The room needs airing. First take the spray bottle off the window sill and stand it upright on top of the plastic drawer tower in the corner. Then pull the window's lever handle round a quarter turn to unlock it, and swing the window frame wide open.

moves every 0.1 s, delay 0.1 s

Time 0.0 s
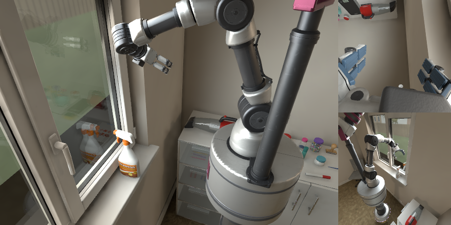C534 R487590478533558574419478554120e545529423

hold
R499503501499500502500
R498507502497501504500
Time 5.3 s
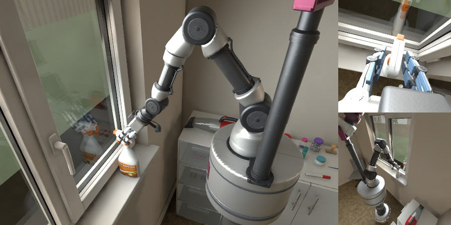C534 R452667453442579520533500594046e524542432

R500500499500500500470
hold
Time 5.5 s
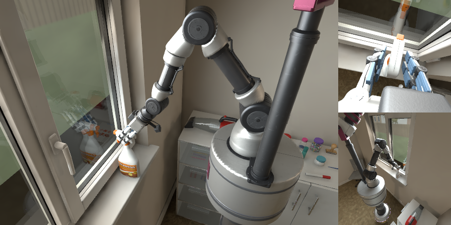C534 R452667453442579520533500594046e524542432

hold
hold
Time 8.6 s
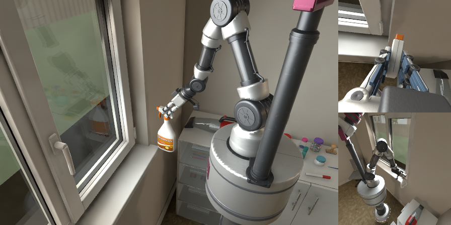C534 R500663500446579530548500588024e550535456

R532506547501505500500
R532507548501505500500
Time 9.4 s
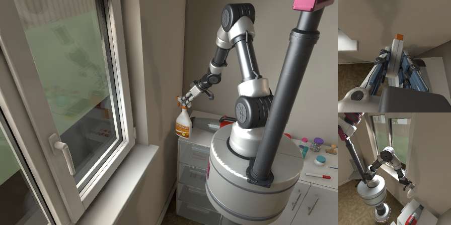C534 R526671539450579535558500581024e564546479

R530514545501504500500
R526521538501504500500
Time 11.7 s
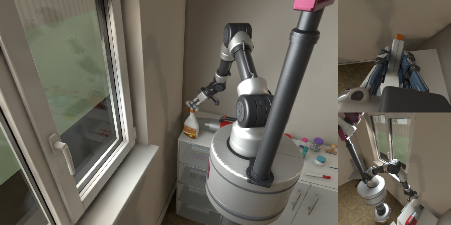C534 R538692559453579539563500578024e572567497

R500500500
hold
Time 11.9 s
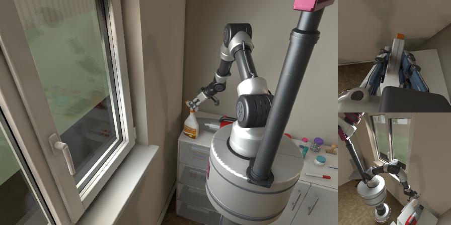C534 R538692559452579539563500578029e572568497

hold
hold
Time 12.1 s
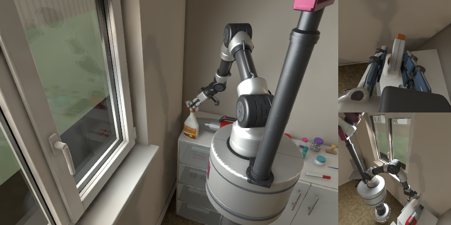C534 R538692559452579539563500578044e572568497

hold
hold
hold
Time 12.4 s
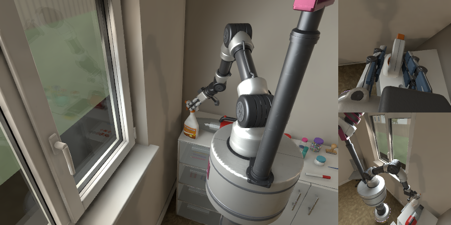C534 R538692559452579539563500578046e572568497

R500498500
R500492500e500492500
R500483500e500483500
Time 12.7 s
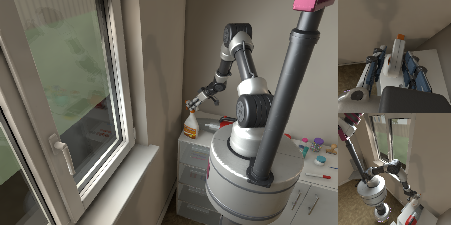C534 R538691559452579539563500578046e572567497

R500476500e500476499
R500473500e500474498
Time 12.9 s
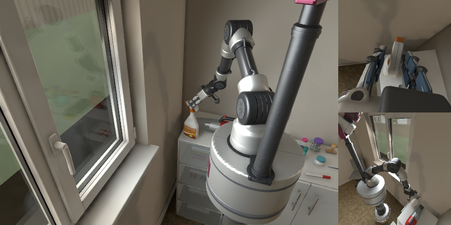C534 R538687559452579539563500578046e572564497

R500474500e500475498
R500479500e500478500
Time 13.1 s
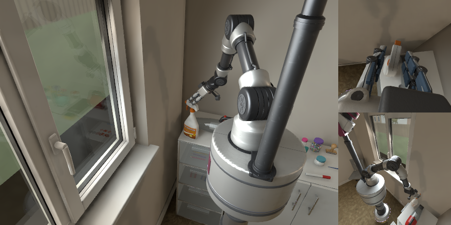C534 R538681559452579539563500578046e572559497

R500487499e499485503
hold
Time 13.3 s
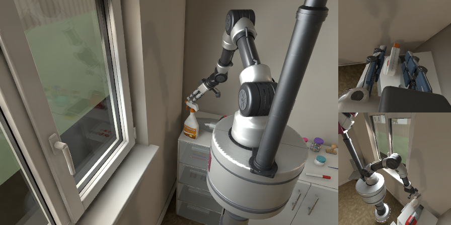C534 R538677559452579539563500578046e572554496

R500500500
hold
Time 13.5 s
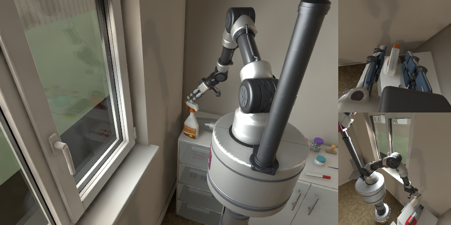C534 R538677558452579539563500578046e572552497

hold
hold
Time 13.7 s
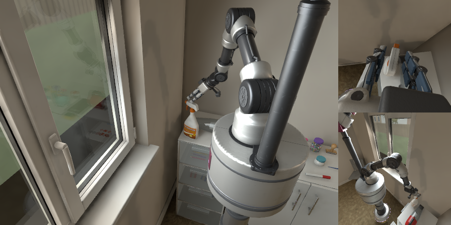C534 R538677559452579539563500578046e572553497

R501493493
R499487484
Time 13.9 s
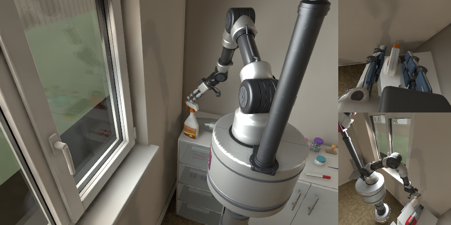C534 R538677558452579539563500578046e572553497

R488485471501500502500
R476489461502499503500
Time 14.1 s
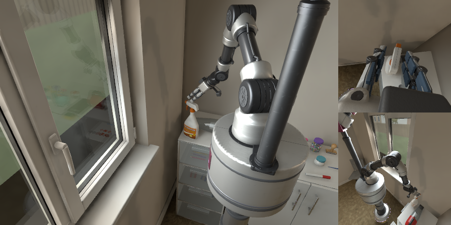C534 R538674554452579539563500578046e572550495

R467494457502498504500
R463497457502498504500
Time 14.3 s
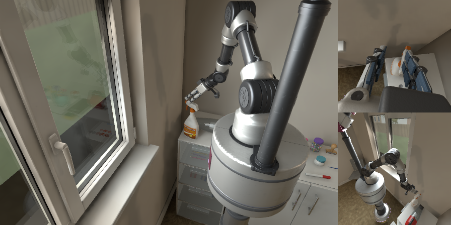C534 R533672546450577540563500578046e569546493

R461499456502498505500
R461499455503498505500
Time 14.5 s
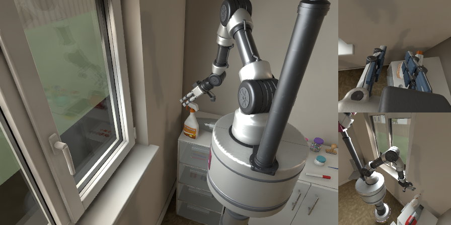C534 R525671537447575540562501579046e565544491

R461498456503498506500
R461498456503498506500
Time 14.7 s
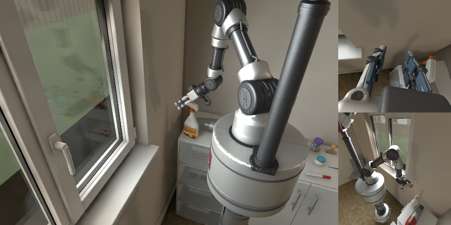C534 R517671528444572542561501579046e558544489

R462498455502498507500
R462498454503497507500
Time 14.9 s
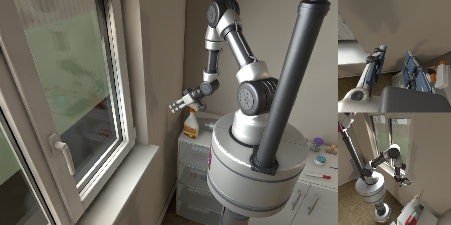C534 R509670519441568542560502580046e551544487

R464497455503497507500
R464496453503497507500
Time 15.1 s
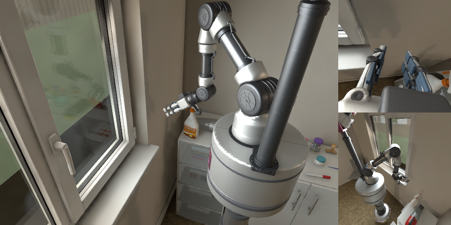C534 R501670510437565543558503581046e543546484

R466496453503497508500
R467496452504497508500
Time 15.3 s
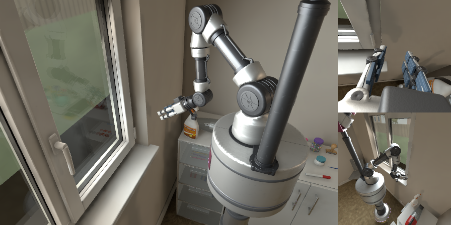C534 R494669500433561543557504582046e534548480

R468495451504497509500
R469494450504497509500
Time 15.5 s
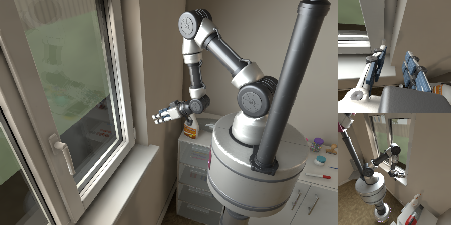C534 R488668491429555544555504583046e525551475

R470494449505497510500
R470494449505497510500
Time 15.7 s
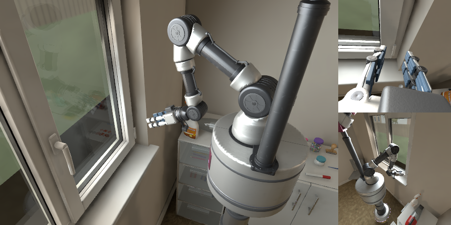C534 R481667480425550544553506585046e515554466

R471493449505496510500
R472492448505496511500
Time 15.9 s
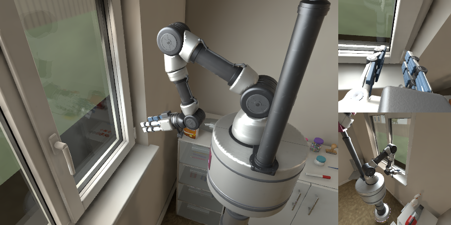C534 R475665470421543544551506586046e505559455

R474492447505496511500
R475492447505497511497
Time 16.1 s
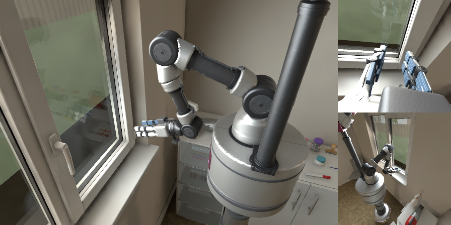C534 R471664462418537543549506587046e498563441

R475492447506497511500
R476491447506496512500
